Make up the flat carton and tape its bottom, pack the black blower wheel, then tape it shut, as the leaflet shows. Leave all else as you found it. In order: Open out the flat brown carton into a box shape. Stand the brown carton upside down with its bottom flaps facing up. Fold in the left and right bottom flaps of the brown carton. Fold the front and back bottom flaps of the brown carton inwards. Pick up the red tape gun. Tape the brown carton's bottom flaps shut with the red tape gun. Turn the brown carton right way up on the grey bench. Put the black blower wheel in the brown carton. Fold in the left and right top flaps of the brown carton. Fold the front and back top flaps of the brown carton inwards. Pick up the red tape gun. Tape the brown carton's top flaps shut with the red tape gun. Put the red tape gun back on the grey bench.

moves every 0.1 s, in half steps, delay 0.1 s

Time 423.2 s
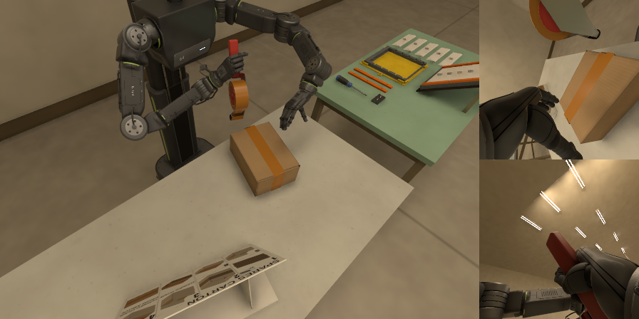C551 R509631477585487551517415450000t519554588i513557606m505525573r493521571l484523568e411670422 L556666429516591461592500539081t513511603i518411604m504411605r489410602l477413587e552623524

R498498504498500501500
hold
R498498504
hold
L497498502
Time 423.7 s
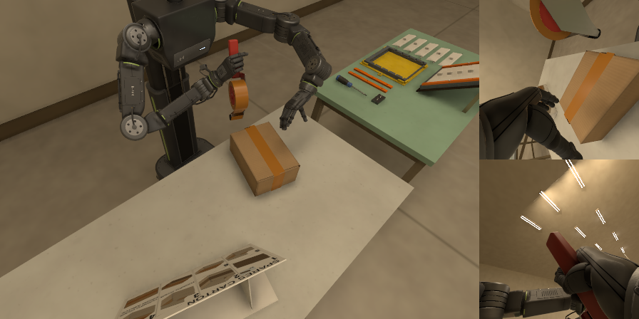C551 R509631477585487551517415450000t519554588i513557606m505525573r493521571l484523568e411670422 L556666429516591461592500539081t513511603i518411604m504411605r489410602l477413587e552623524

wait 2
R482494464469486504500
R465490424441474509500e421354409
R447494386420466521500e387292398
R437504369417468530500e380276424
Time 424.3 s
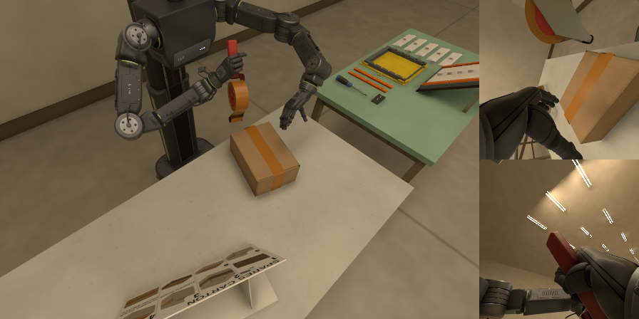C551 R507630474582493557520410461000t519554588i513557606m505525573r493521571l484523568e406663416 L556666429516591461592500539081t513511603i518411604m504411605r489410602l477413587e552623524

R430518366424476542500e383296464
R428530370436484548500
R425542377447490553500
R424552382456496557500
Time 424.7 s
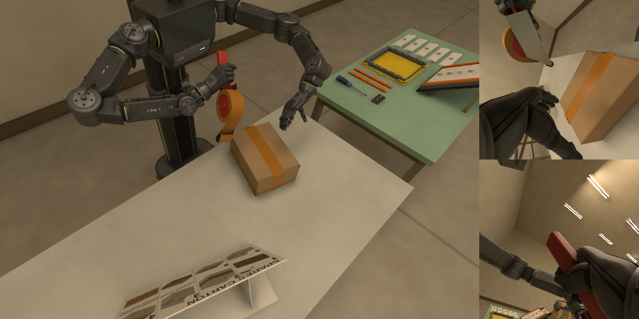C551 R497634454570532564539408503000t519554588i513557606m505525573r493521571l484523568e388631407 L556666428516591461592500539081t513511603i518411604m504411605r489410602l477413587e552623524

R422562386464500561500
R423568390471504561500
R421572394477506562500
R420574400480508560500
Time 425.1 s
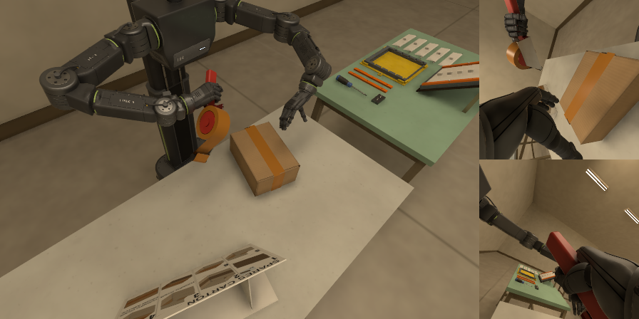C551 R484644435554562557565426520000t519554588i513557606m505525573r493521571l484523569e375620411 L556666429516591461592500539081t513511603i518411604m504411605r489410602l477413587e552623524

R417576404485508559500
R416578405488510557500
R414578406491512554500
R412576407492512552500
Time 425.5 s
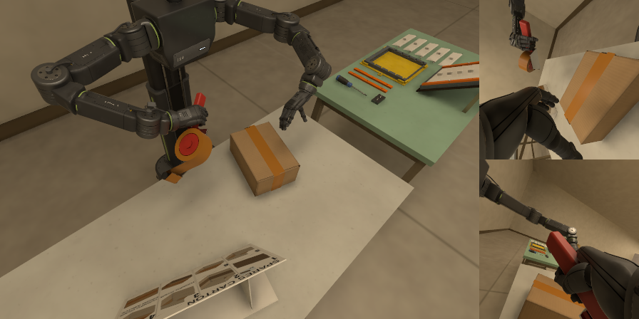C551 R471657419534580550585451521000t519554588i513557606m505526573r493521572l484523569e369619415 L556666429516591461592500539081t513511603i518411604m504411605r489410602l477413587e552623524

R411576408494512548500
R408574408493514543500
R404572408494514538500
R402568410494516533500
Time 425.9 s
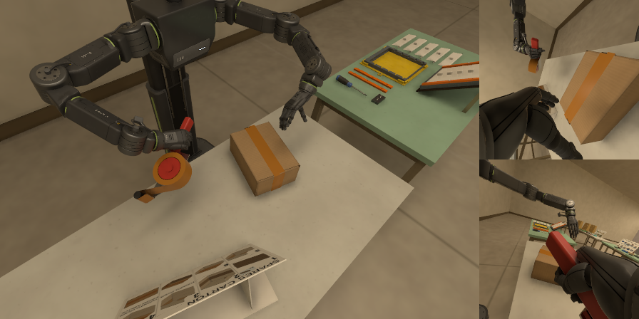C551 R457670404515586548595474515000t519554588i514557606m505526573r493522572l484523569e368620416 L556666429516591461592500539081t513511603i518411604m504411605r489410602l477413587e552623524

R398564410493516529500
R398562410492518524500
R393558411492518517500
R390554410490520510500
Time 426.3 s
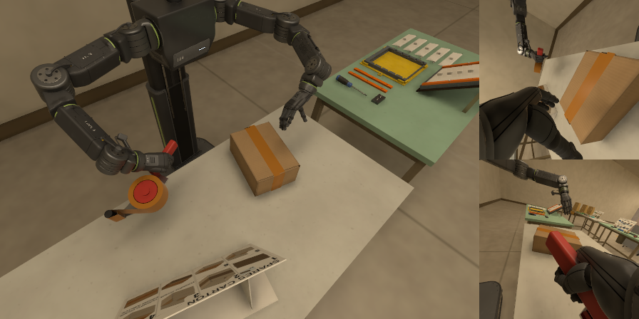C551 R441682389506588546599490507000t519554588i514557606m505526573r492522572l484523569e368621416 L556666429517591461592500539081t513511603i518411604m504411605r489410602l477413587e552623524

R386548408487522502500
R390540413484522499500e510506490
R418526437486516497500
R452512465
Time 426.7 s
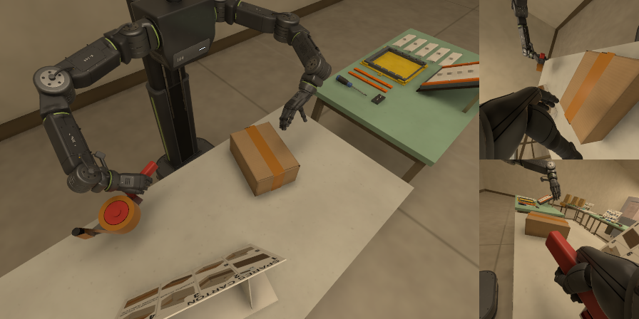C551 R423691374509590543600492496000t519554588i514557606m505526573r492522572l484523569e368623415 L556666428517591461592500539081t513511603i518411604m504411605r489410602l477413587e552623524

hold
hold
hold
hold
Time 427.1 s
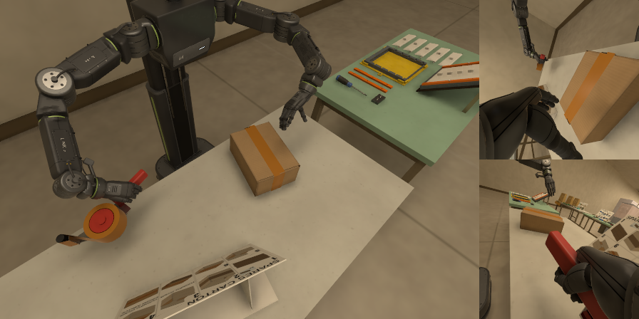C551 R418693369511591540599491492000t519554588i514557606m505526573r492522572l484523569e369623415 L556666429516591461592500539081t513511603i518411604m504411605r489410602l477413587e552623524

hold
R501494502495500503500
hold
hold
hold
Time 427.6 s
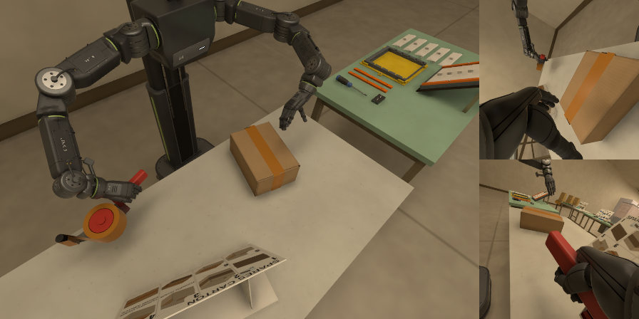C551 R418693369511591539599492492000t519554588i514557606m505526573r492522572l484523569e369623415 L556666428516591461592500539081t513511603i518411604m504411605r489410602l477413587e552623524

hold
R502520503496502501500
R502546503494504499500
R504568502492506498500
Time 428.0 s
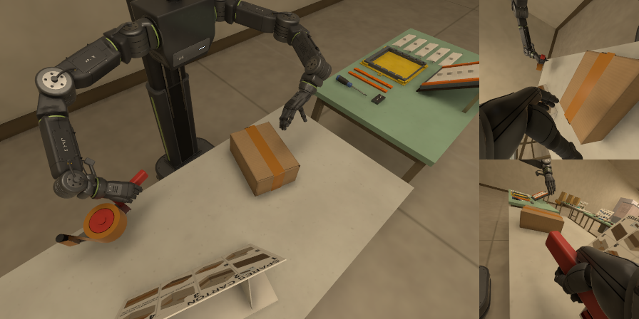C551 R418694369511591539599492492000t519554588i514557606m505526573r492522572l484523569e369623415 L556666429516591461592500539081t513511603i518411604m504411605r489410602l477413587e552623524

R504576502492506498500
R503576501492508498500
R504574502492506498500
R501564502492506498500
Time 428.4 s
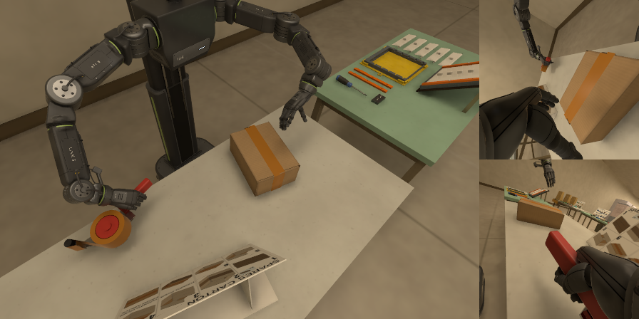C551 R419707369514592537599490488000t519554588i514557606m505526573r492522572l484523569e374627413 L556666428516591461592500539081t513511603i518411604m504411605r489410602l477413587e552623524

R501552502
R499540503
R499532503
R499520503
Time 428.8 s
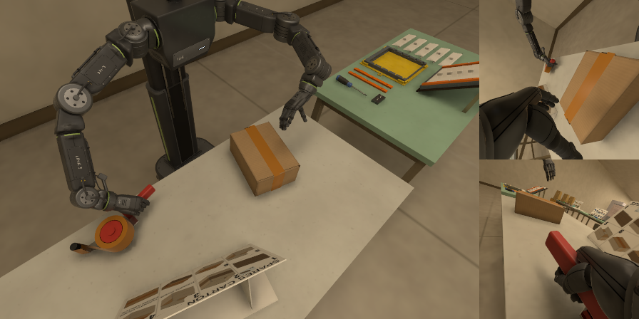C551 R419716369516592535598488487000t519554588i514557606m505526573r492522572l484524570e378632411 L556666429517591461592500539081t513511603i518411604m504411605r489410602l477413587e552623524

hold
hold
hold
hold
hold
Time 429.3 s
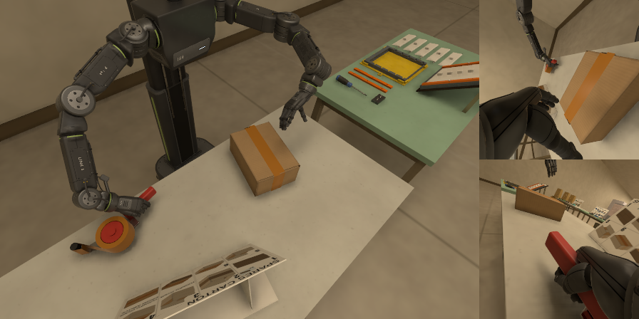C551 R419718369514593534599489487000t519554588i514557606m505526573r492522572l484523569e380633411 L556666429516591461592500539081t513511603i518411604m504411605r489410602l477413587e552623524

Rt489488509i499505500m500505509r499506510l501507508
R499496503499500498500t488481508i499508500m500506510l500507508
Rt486477510i500508500m500506510r499506510l500507508
Rt482475509i504506499m500507510r499508509l500508507
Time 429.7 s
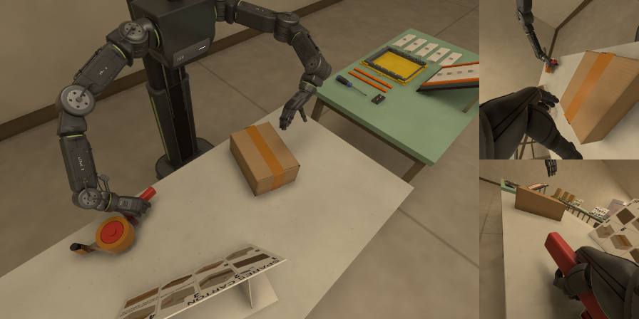C551 R419718369514593533599489487000t518547593i513562606m505525577r492527580l483529576e379633411 L556666429516591461592500539081t513511603i518411604m504411605r489410602l477413587e552623524

Rt481475509i505505499m500507510r500509509l500509507
R501498504502500499500t482478505i505500499m500508510r500509508l500509506
Rt485485501i504495500r500510508l500510505
Rt490494498i500494500m500508509r499511507l499510505
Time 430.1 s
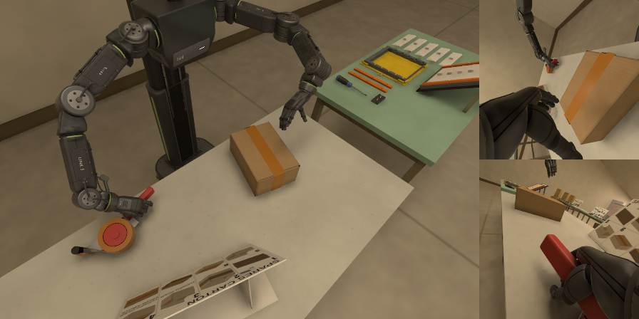C551 R419718369515593534598489487013t505523603i518566605m505531587r491536590l482538584e379633411 L556666429516591461592500539081t513511603i518411604m504411605r489410602l477413587e552623524

R499496503t500494499i498496500m499510508r499511506l499510504
Rt501496501i497499501m500510508r499512505l498511503
Rt500499501m500511508r500512505l498511503
Rt499502500m502512506r500511504
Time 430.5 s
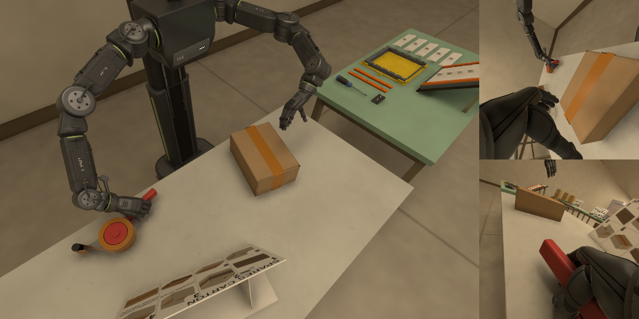C551 R419718369515593534598489487023t501517602i517562606m504543597r490550598l480551589e380634411 L556666429516591461592500539081t513511603i518411604m504411605r489410602l477413587e552623524

Rm502512506r500508503l499505502
Rt499502499m502513505r500506502l499504501
Rt501501500m500513504l499504501
Rt504499501i499499499m498513503l499504501
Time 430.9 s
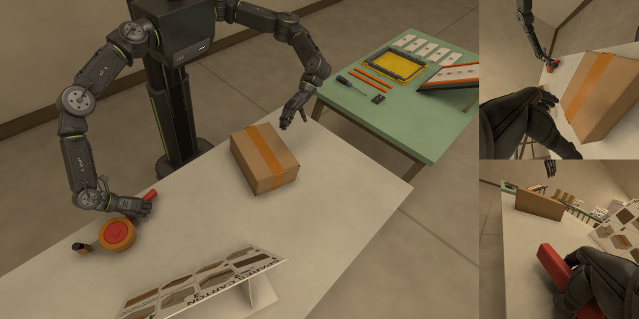C551 R419718369515593534598489487028t500519602i516562606m506558605r490561602l478559592e380634411 L556666429516591461592500539081t513511603i518411604m504411605r489410602l477413587e552623524

Rt505502501i498498498m498504501l499504501
Rt505505501i498497498m498498500
Rt504508500i499497499
R502496503t504508500i501497500
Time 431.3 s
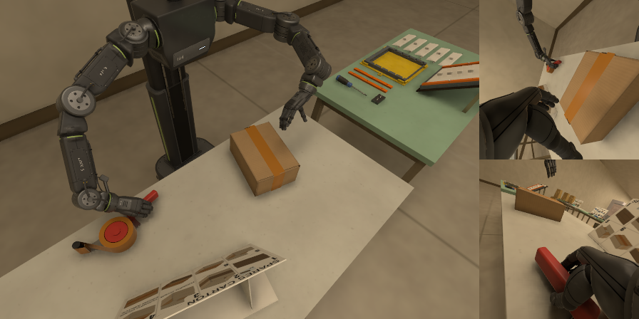C551 R419718369515593534598489487031t506519603i514561604m503564606r490562603l477564593e380634411 L556666429516591461592500539081t513511603i518411604m504411605r489410602l477413587e552623524

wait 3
Rt501499499i500500501
R499496503t499500500i499500500
Rt499499500i500501500m500501500r500501500l500501500
R499496503t499499500i500502499m500502500r500502500l500502500
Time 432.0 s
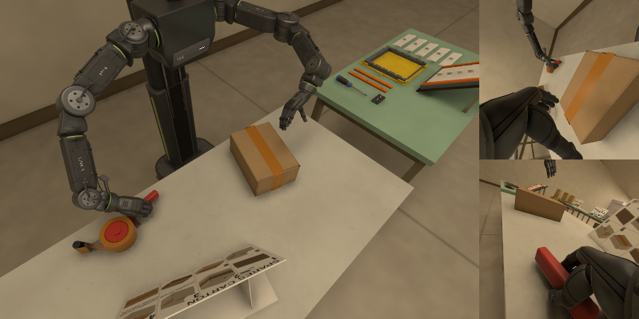C551 R419718369515593534598489486029t509520604i515562605m503562606r490562603l477564593e380634411 L556666429516591461592500539081t513511603i518411604m504411605r489410602l477413587e552623524

Rt500498500i500503500m500503500r500503500l500503500
Rt500497500i500503500m500504500r500504500
Rt501490500i501508500m500508499r500508500l500507500
Rt502485500i502513500m500512499r500512500l500512498
Rt503481500i502516500m500515499r500515500l500515495
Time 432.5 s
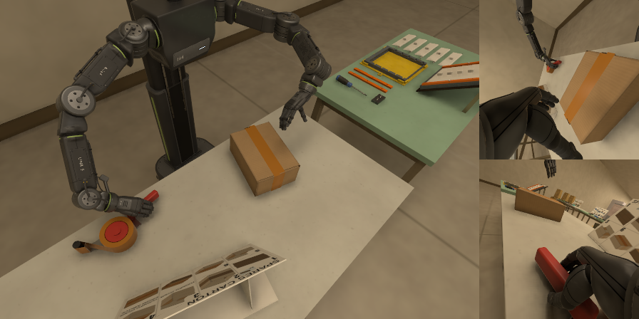C551 R419718369515593534598489487042t509514604i515569605m503569606r490569603l477571593e380633411 L556666429516591461592500539081t513511603i518411604m504411605r489410602l477413587e552623524

Rt503483501i502515500m500515500r499515499l500512495
Rt502488500
Rt501494500i501503500l499506497
Rr500502500
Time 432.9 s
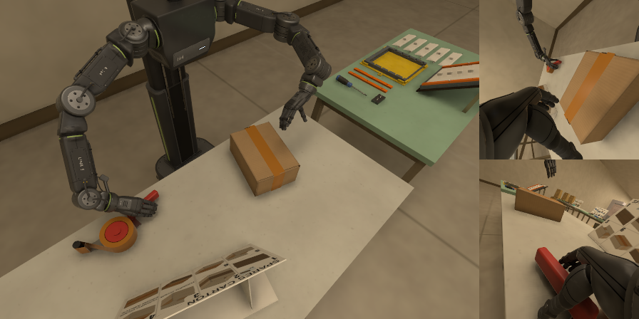C551 R419718369515593534598489487079t512494605i517586605m503585606r489585602l477583589e380633411 L556666429516591461592500539081t513511603i518411604m504411605r489410602l477413587e552623524

Rl499502499
R499496503
R499494503
R499482503
R501462504
R501442504
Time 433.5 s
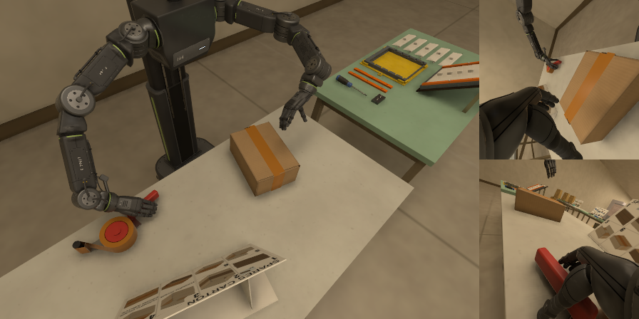C551 R419717369515593534598489487080t512493604i518586605m503586606r489586602l476584588e379633411 L556666429516591461592500539081t513511603i518411604m504411605r489410602l477413587e552623524

R501426504
R499414503
R499404503
R499392503
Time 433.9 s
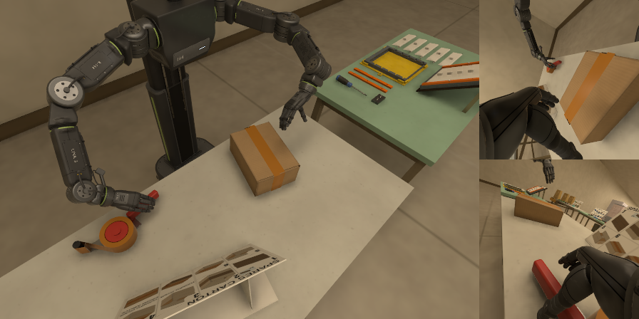C551 R419707369515593534598489487080t512493604i518586605m503586606r489586602l476584588e373627413 L556666429516591461592500539081t513511603i518411604m504411605r489410602l477413587e552623524

R499380503
R498392504
R498426504
hold
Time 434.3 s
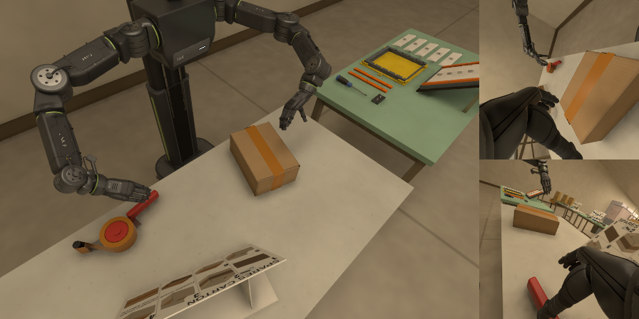C551 R419692369515593534598489487080t512493604i518586605m503586606r489586602l476584588e365622418 L556666429516591461592500539081t513511603i518411604m504411605r489410602l477413587e552623524

hold
hold
hold
hold
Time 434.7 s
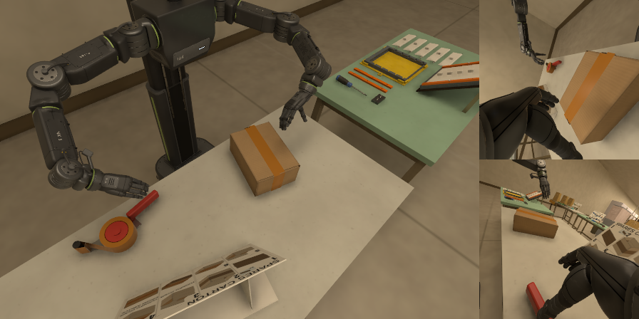C551 R419685369515593534598489487080t512493604i518586605m503586606r489586602l476584588e363621419 L556666429516591461592500539081t513511603i518411604m504411605r489410602l477413587e552623524

hold
R501498504
R501500504
hold
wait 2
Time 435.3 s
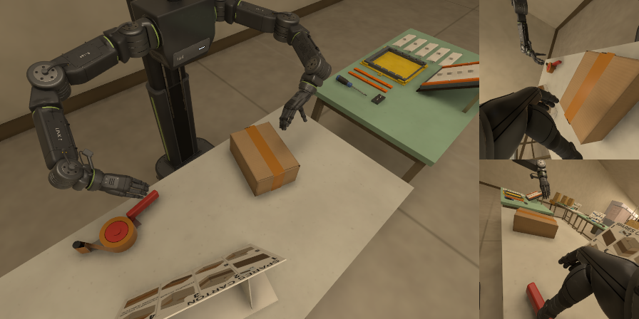C551 R419685369515593534598489487080t512493604i518586605m503586606r489586602l476584588e363621419 L556666429516591461592500539081t513511603i518411604m504411605r489410602l477413587e552623524

R485478517 L485484535
R471458529e463500535 L471470564
R461442541e447504550 L458456591
R455436548 L453452602
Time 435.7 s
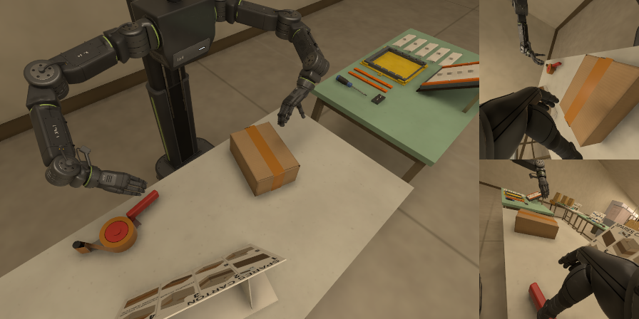C551 R416682371515593534598489487080t512493604i518586605m503586606r489586602l476584588e361621421 L553664433517591461592500539081t513511603i518411604m504411605r489410602l477413587e554622528

R453436549 L452450603
R454436546 L453454602e516472598
R454438543 L452454600e511472594
R458440541e466492545 L454456596e505474593
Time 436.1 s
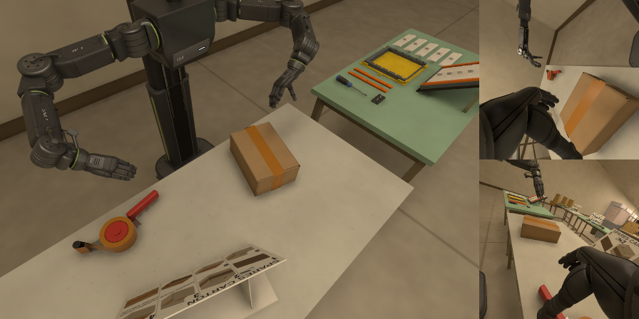C551 R410673378515593534598489486080t512493604i518586605m503586606r489586602l476584588e352622430 L547657447517590461592500540081t513511603i518411604m504411605r489410602l477413587e558618545

R469456533 L466466571
R483474521 L480480542
hold
hold
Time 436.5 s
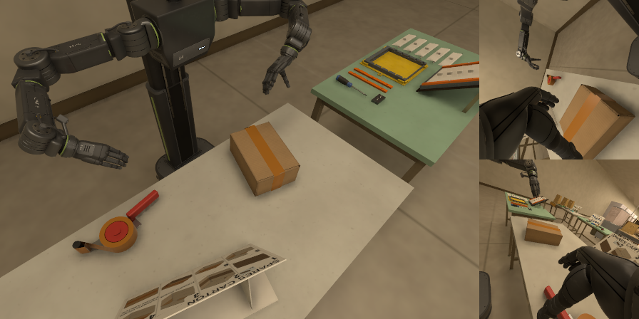C551 R404665383515593534598489486080t512493604i518586605m503586606r489586602l476584588e347621437 L541651460517590461592500540081t513511603i518411604m504411605r489410602l477413587e559614557

hold
hold
L499498506
hold
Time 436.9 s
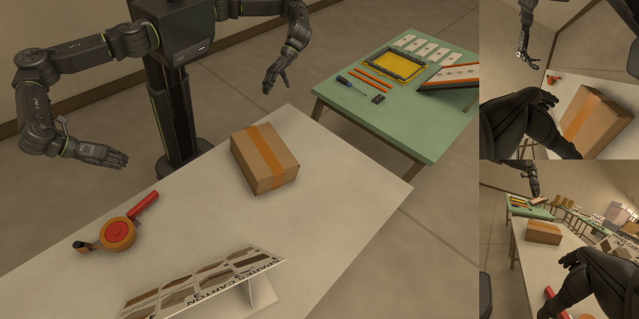C551 R404665383515593534598489487080t512493604i518586605m503586606r489586602l476584588e347621437 L541651460517591461592500539081t513511603i518411604m504411605r489410602l477413587e559614557

hold
hold
hold
hold
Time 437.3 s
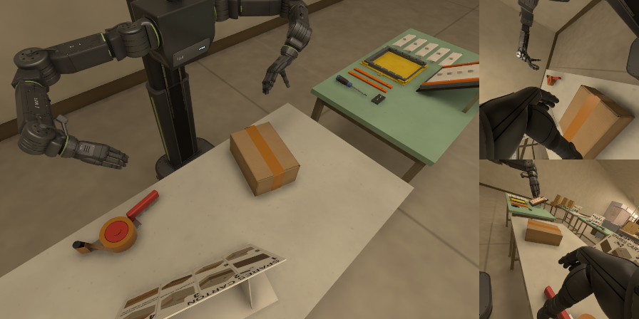C551 R404665383515593534598489487080t512493604i518586605m503586606r489586602l476584588e347621437 L541651460516591461592500539081t513511603i518411604m504411605r489410602l477413587e559614557

hold
hold
hold
hold
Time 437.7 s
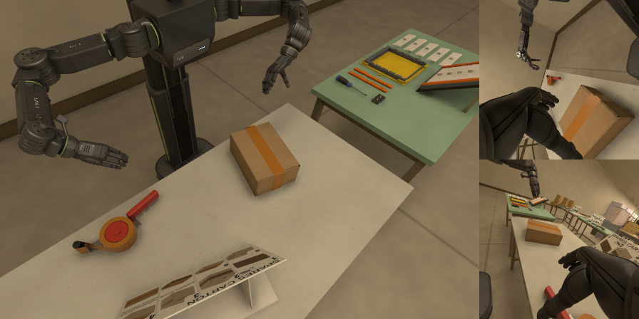C551 R404665383515593534598489487080t512493604i518586605m503586606r489586602l476584588e347621437 L541651460516591461592500539081t513511603i518411604m504411605r489410602l477413587e559614557

hold
hold
hold
hold
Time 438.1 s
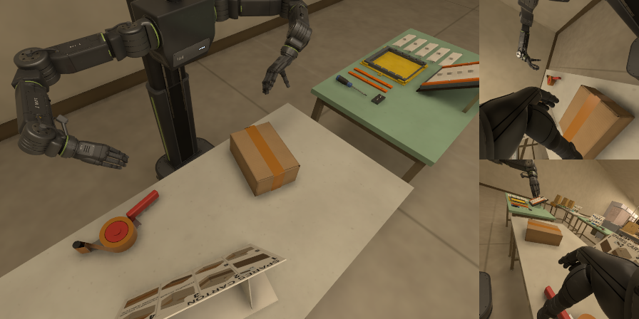C551 R404665383515593534598489487080t512493604i518586605m503586606r489586602l476584588e347621437 L541651460516591461592500539081t513511603i518411604m504411605r489410602l477413587e559614557

done
